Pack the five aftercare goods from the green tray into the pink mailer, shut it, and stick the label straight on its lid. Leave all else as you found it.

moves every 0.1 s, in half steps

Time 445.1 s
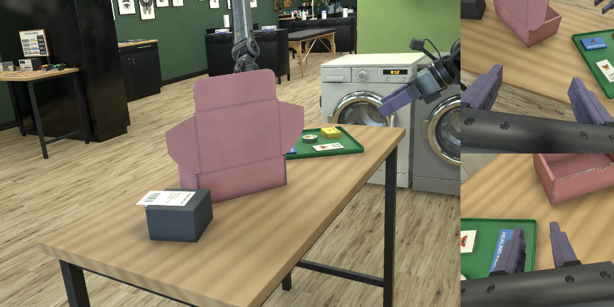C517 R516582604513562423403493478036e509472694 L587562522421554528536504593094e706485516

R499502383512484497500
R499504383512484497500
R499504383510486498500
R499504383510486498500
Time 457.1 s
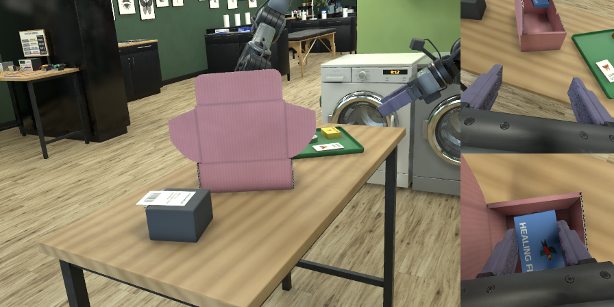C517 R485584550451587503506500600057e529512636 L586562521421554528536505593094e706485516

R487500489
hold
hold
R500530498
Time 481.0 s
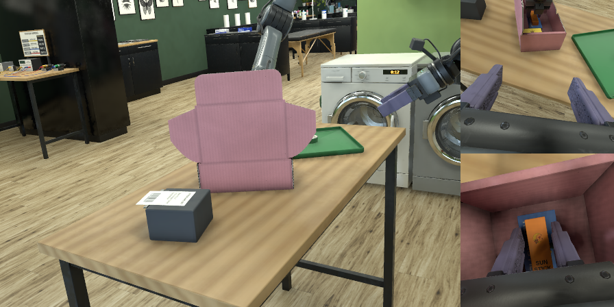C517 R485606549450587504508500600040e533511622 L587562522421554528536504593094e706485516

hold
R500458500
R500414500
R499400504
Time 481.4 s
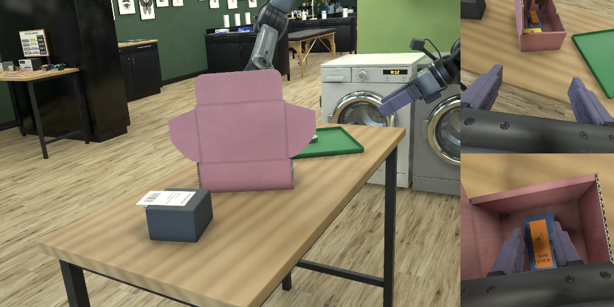C517 R485594550450587504508500600040e531511628 L586562522421554528536504593094e706485516

R506410509500496500540
R525440529499484502500
R545474553497470505500
R562498574497460505500
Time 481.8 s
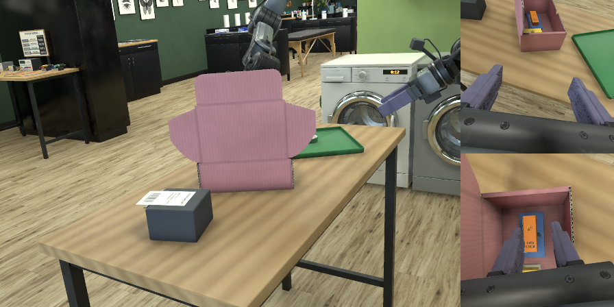C517 R492583558448585494492502600040e527512644 L587562522421554528536504593094e706485516

R570508578497454505500
R574512579497454505500e452448602
R574514581497454505500e445434583
R577516583495452503500e444426560
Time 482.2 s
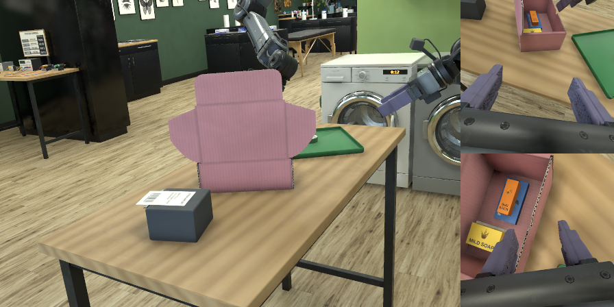C517 R509585575451583474458504591065e516501666 L587562522421554528536504593094e706485516

R577514583495452503500
R575512583497454505500
R575512583497456505500
R577512583495454505500
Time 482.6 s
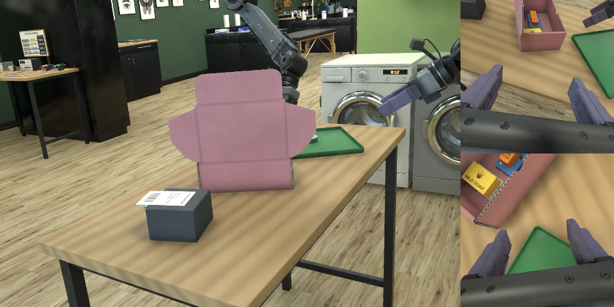C517 R525588594461580455429504570080e509490675 L587562522421554528536504593094e706485516

R576512581495454505500
R576512581495454505500
R578512580495454505500
R579512582495454505500
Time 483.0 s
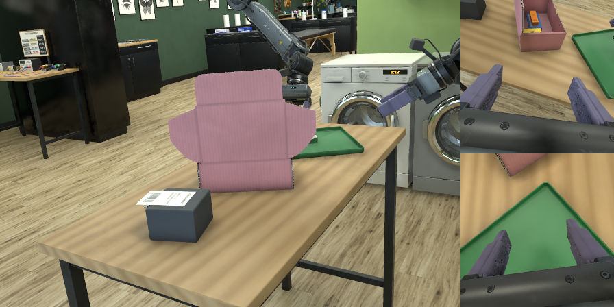C517 R540590609474578443411503545080e511487683 L587562522421554528536504593094e706485516

R579512584495454505500
R577512585495454505500
R572512578495458505500
R546508549497474503500
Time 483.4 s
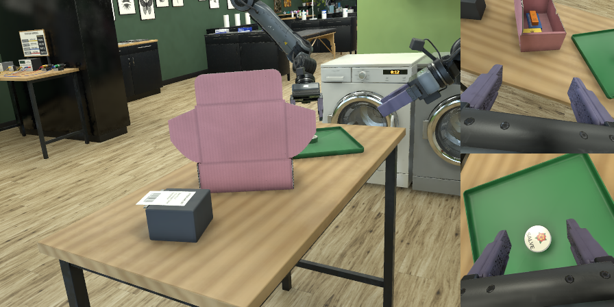C517 R559593630493575434400500510080e514486689 L587562522421554528536504593094e706485516

hold
hold
hold
R500528490
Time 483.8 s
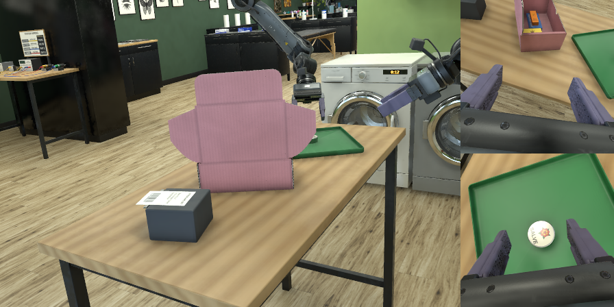C517 R559594630494574433400500508080e515487689 L586562522421554528536504593094e706485516

R497556480
R498562476
R497556480500500500465
R499540488
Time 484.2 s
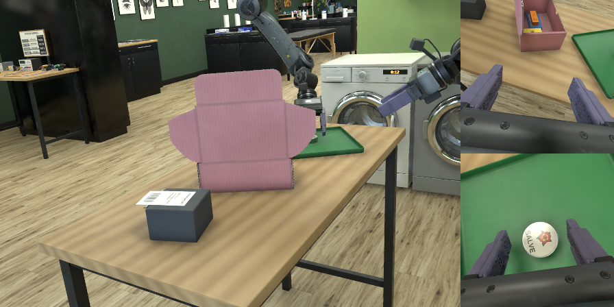C517 R559607625494574433400500508080e519495685 L587562522421554528536504593094e706485516

R498522492
R499510496
R500502500
hold
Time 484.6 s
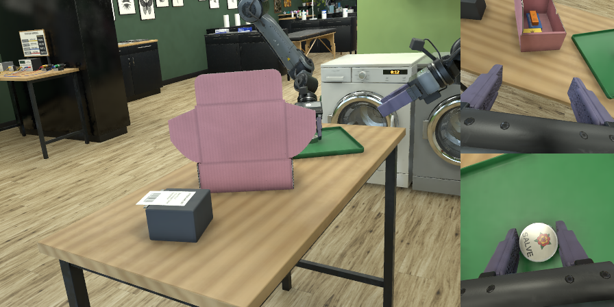C517 R559608624494574433400500508052e521497684 L587562522421554528536504593094e706485516

hold
R500500500
R500500500500500500492
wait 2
R500462500e478476503
R497424497
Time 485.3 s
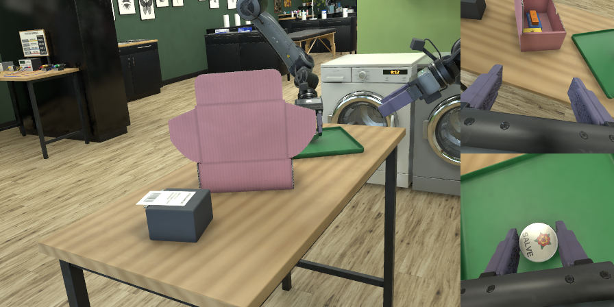C517 R559605624495574433400500508051e519495684 L587562522421554528536504593094e706485516

R485422479
R477438456
R464458426
R452474407
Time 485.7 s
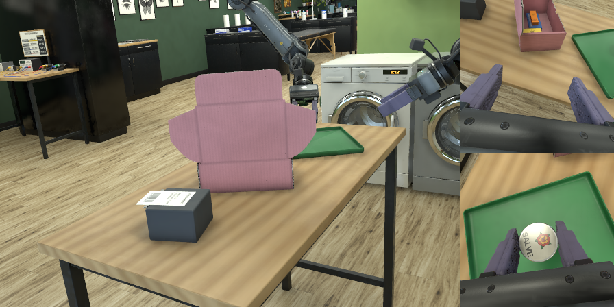C517 R553591612494574433400500508051e511486684 L587562522421554528536504593094e706485516

R447480395
R447482397
R445482398
R445482398
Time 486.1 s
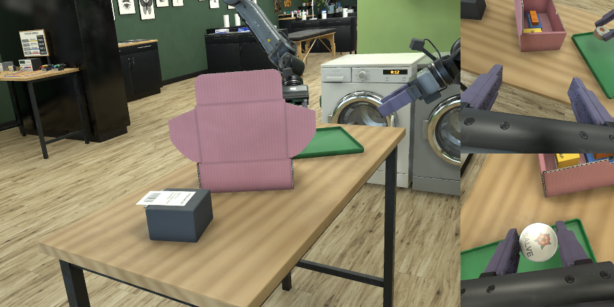C517 R541587589494574433400500508051e506484678 L587562522421554528536504593094e706485516

R447482397e479496454
R447482397
R447482395
R448488399
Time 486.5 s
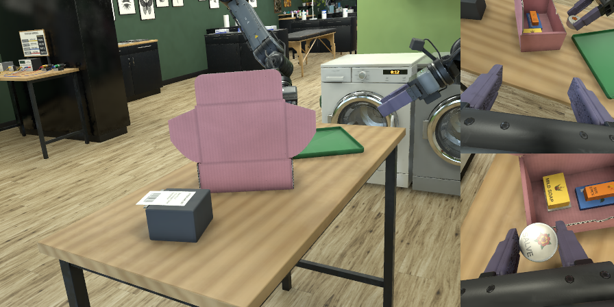C517 R529583566494574433400500508051e503484667 L586562522421554528536504593094e706485516

R448494399
R447498397
R447500395
R451502403
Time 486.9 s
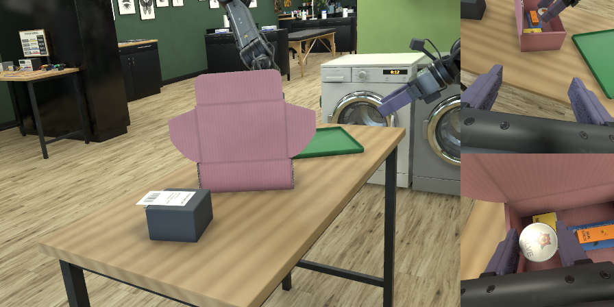C517 R517583543494574433400500508051e503488653 L587562522421554528536505593094e706485516

R470500441
R490498482
R499502504
hold
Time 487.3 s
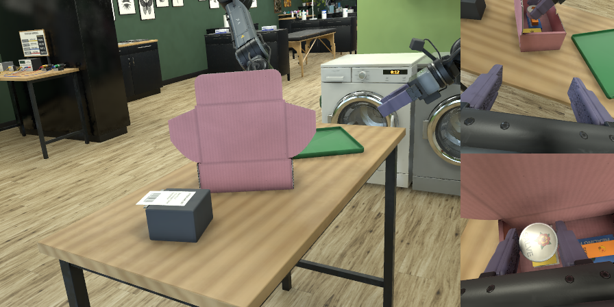C517 R515583539494574433400500508051e504489647 L587562522421554528536504593094e706485516

hold
hold
R500532502
R500562500
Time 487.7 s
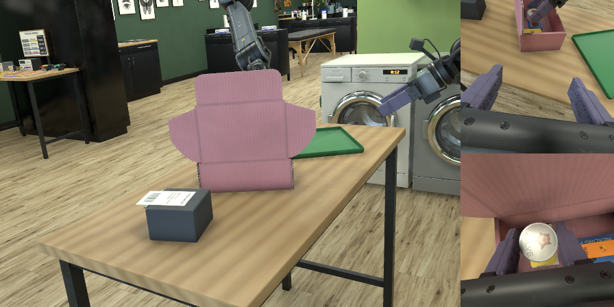C517 R515588539495574433400500508051e505490646 L586562522421554528536504593094e706485516

R504572499
R502566500500500500514
R500548502
R500524500
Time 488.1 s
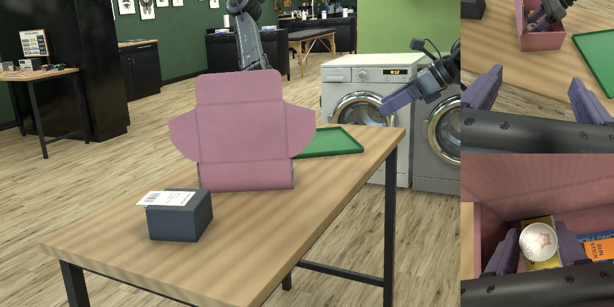C517 R515600538495574433400500508051e510497641 L587562522421554528536504593094e706485516

R500508500
hold
hold
hold
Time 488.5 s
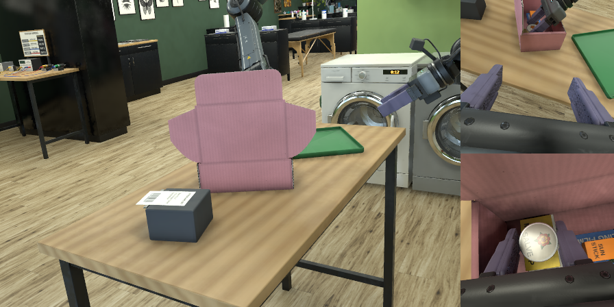C517 R515601538495574433400500508051e511498641 L587562522421554528536504593094e706485516

R498500500
hold
hold
hold
R500462500 L500500500500500500460
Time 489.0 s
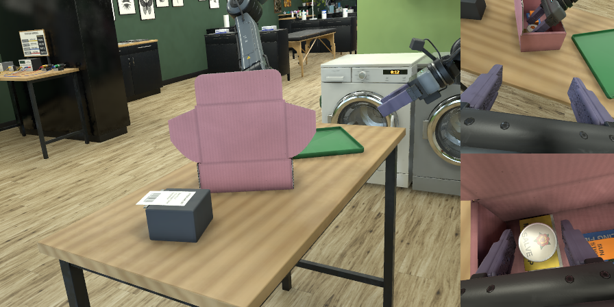C517 R515601539495574433400500508065e511498641 L587562522421554528536504593094e706485516

R500424500500500500524 L500500500500500500460
R498408499 L498500500500500500460
R500416498e466454522 L500500500500500500460
R502450500 L502500500500500500460
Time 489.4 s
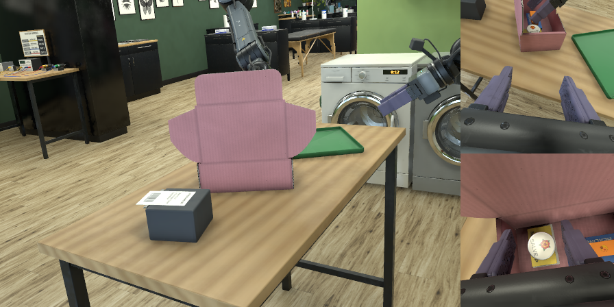C517 R515583539494574433400500508069e503489647 L587562522421554528536504593062e706485516

R500484500 L500500500500500500460
L500500500500500500460
L500500500500500500467
hold
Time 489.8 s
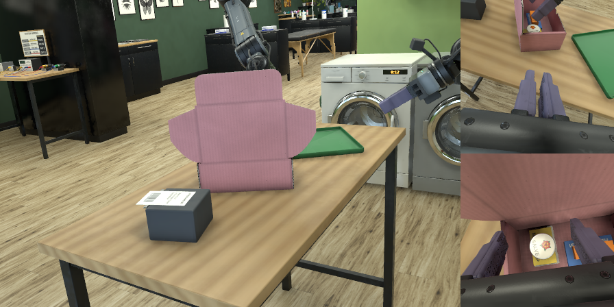C517 R515581539494574433400500508089e503487647 L587562522421554528536504593004e706485516

hold
hold
B500496500
B500484500
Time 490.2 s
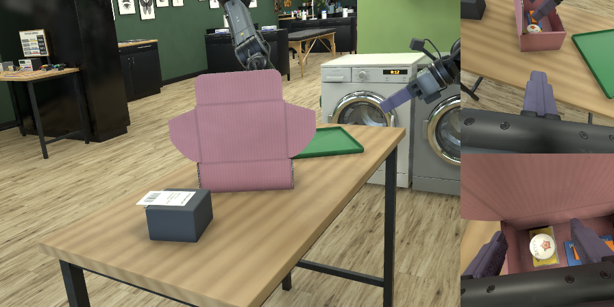C517 R515581539495574433400500508089e502487647 L587562522421554528536504593000e705485516

B500468500
B500455500
B500449500
B500449500
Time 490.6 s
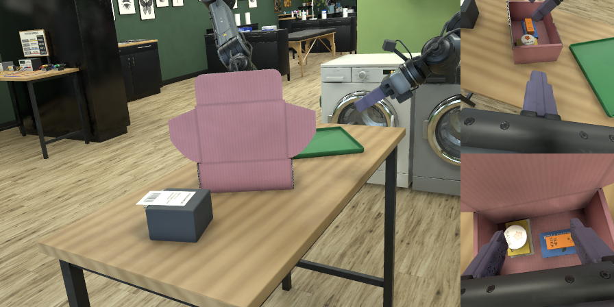C517 R502581547494574433400500508089e487487657 L574562530421554528536504593000e690485525

B500456500
B500468500
B500484500
hold
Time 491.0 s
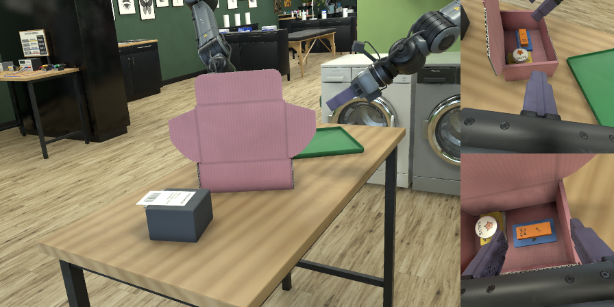C517 R486581557494574433400500508089e475487665 L558563540421554528536504593000e678485533

hold
hold
hold
hold
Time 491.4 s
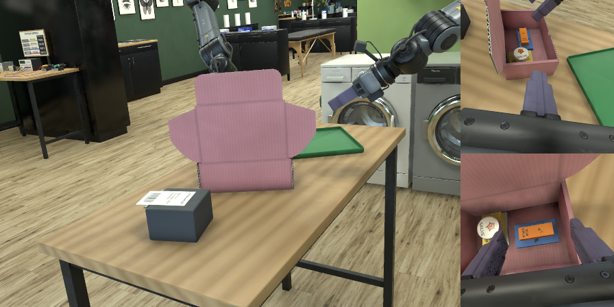C517 R487581556494574433400500508089e475487664 L559562539421554528536504593000e678485533

hold
R473476482500492498500 L495504487504472493500
R444450464497482497500 L487508472509442486500
R430438457497480495500 L486508468510432481500
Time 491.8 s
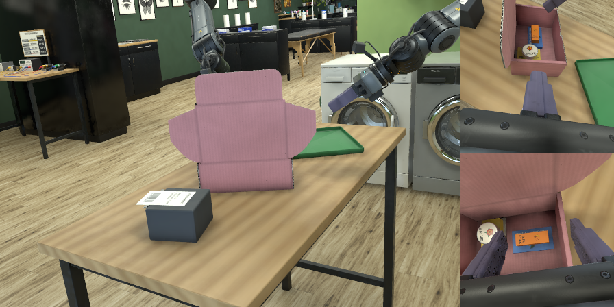C517 R482576552500574432400501502089e473484663 L558563536419558513516500599000e680487535

R437442459497480495500 L488508468510432481500
R439440457497480495500 L493508469510430483500
R437442457497480495500 L493508471510430483500
R435440458497480495500 L495508470508432482500
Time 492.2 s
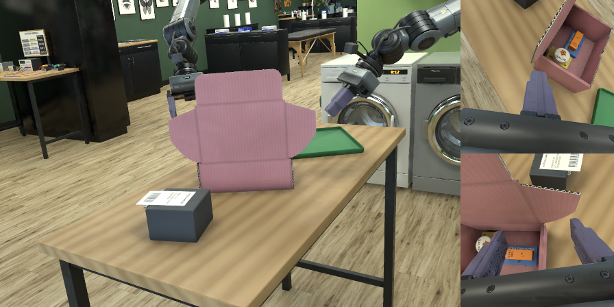C517 R467563543513572431401505486089e470477656 L556565529431569478464493593000e678494539

R441450460497480497500 L495508470508432482500
R468494468498482500500 L496510474510432481500
R495544477497484507500 L498508476510432481500
R510568479498486509500 L500508475510430481500
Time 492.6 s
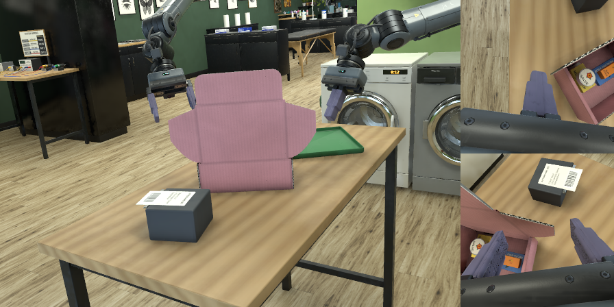C517 R459559536522570432404506474089e472476644 L555567524454578457426494567000e666503544

R508564482498488509500 L499508480508436482500
R504538489499492506500 L500506490506460488500
hold
hold
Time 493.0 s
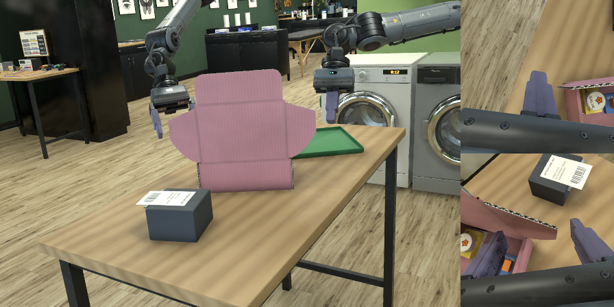C517 R461570533524571433406500466089e477480636 L555568520480584449406500535000e655510551

hold
R498500500
hold
R510500500 L488500501
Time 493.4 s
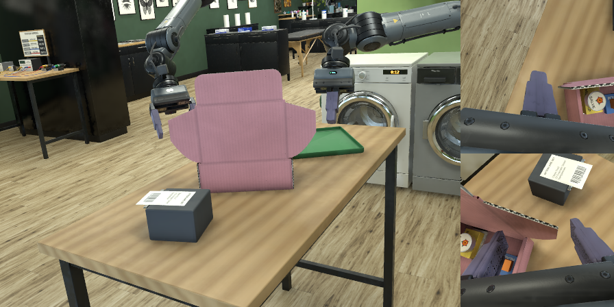C517 R461570533524571434406500466089e477480636 L555568520480584449406500535000e655510551

R526500498 L466498502
R533500509 L459498516
R525500529 L474500537
R523500544500506500500 L486502553
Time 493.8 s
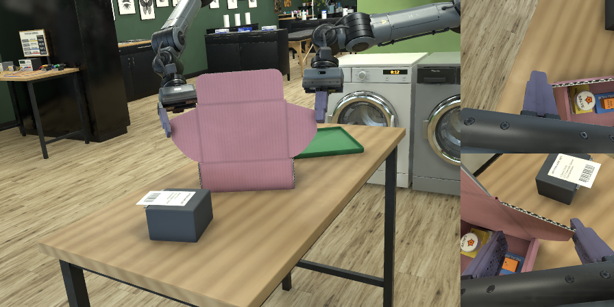C517 R466570535523571434406500467090e474480642 L549568524481584449406500535000e649510551

R530502542500516500500 L481500558502504500500
R541502534500522498500 L470500554502508501500
R551500523498524499500 L460500548500512502500
R539500516500522500460 L467500534500510500500
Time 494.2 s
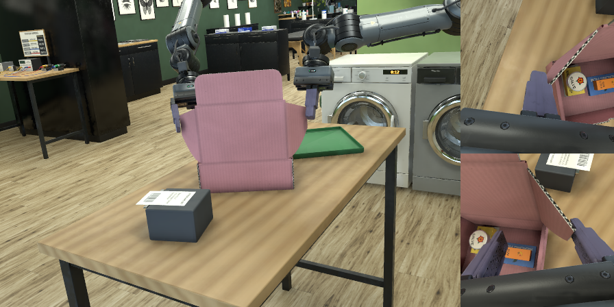C517 R473570544512571430401500483090e472481656 L544568535478584450408500540000e644511552

R520500508500514500460 L478500520500506500500
R504498501500512498460 L482500510500506502500
R500498502500514500500 L478500511500506502500
R499500504500520500500 L475500514500506500500
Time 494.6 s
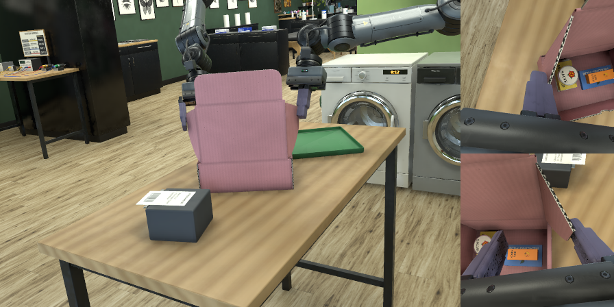C517 R475570545504571430400500494082e472482659 L539568539476584451410500544000e641511553

R501500504500522500460 L473500515500508500500
R500500502500522500460 L474500510500508500500
R500500502498520500460 L473500506500506500500
R500500502498514500461 L479500505500504500500
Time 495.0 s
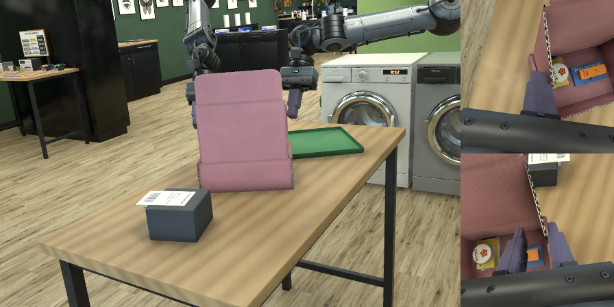C517 R475570546493571430401500511024e473484661 L533568541474584452413500549000e636510553

hold
L498498500500502502500
L498498500
hold
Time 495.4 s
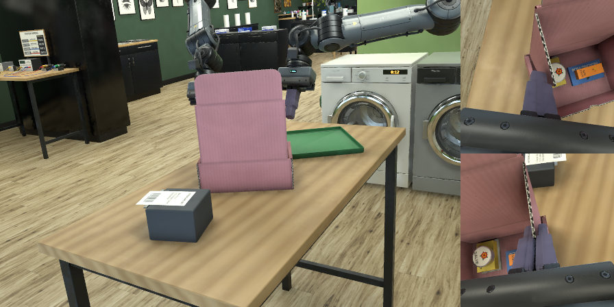C517 R475570546491570430401500514006e473485662 L532568541473584453413500550000e635510553

hold
hold
hold
R500500498
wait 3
R502510510484500502500 L501512514
R503522522468500503500 L503524530
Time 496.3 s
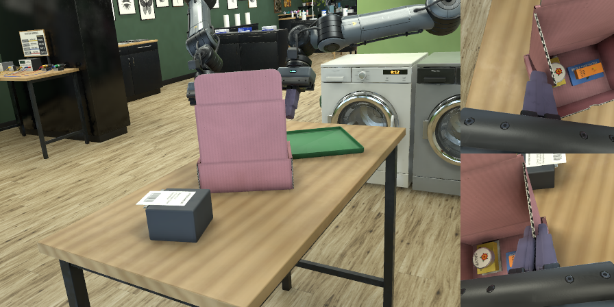C517 R475570545491569429401500513006e474486663 L532568541473584453413500549000e635510553

R504534534458500504500 L505536540
R503538530451500503500 L502540536
R503542524448500504500 L501542531
R505544521448500504500 L502540528
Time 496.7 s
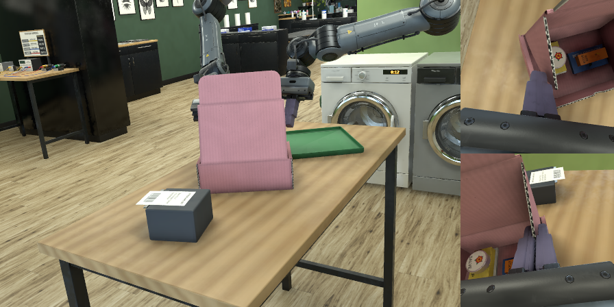C517 R475576552489541410401503513006e483497669 L532576550473584453413500550000e632510554

R506540519456500504500 L503536522
R505534511466500504500 L502530516
R499530506468502503500e607570446 L499526513
R504526507478502503500e592552452 L499518506
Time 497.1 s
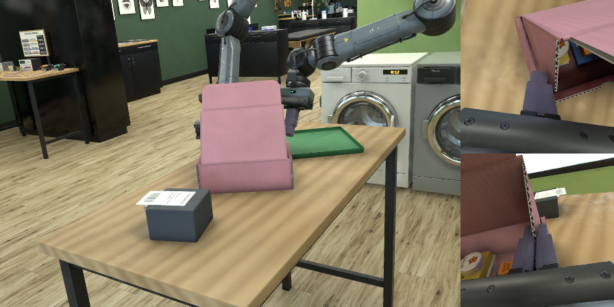C517 R475584555489507401401504511006e503514660 L532585554473584453413500550000e630510555

R511518510 L500508502
hold
hold
hold
